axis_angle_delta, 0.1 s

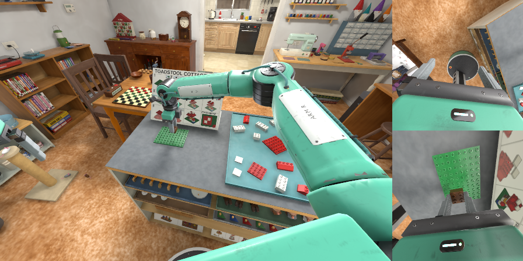R 681 -21 81, 0 0 -100, 91 -42 0, 31. L 416 381 264, -1 0 -100, 39 -92 0, 110. Base. Camera 136 -16 561, 71 -16 -68, -22 -98 0

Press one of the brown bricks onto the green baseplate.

right position: 1.4 4.0 -1.6; rotation: 0.50 -0.86 0.10 0.5; gripper: 0.0
left position: 0.0 0.0 0.0
base: 0.0 0.0 0.0
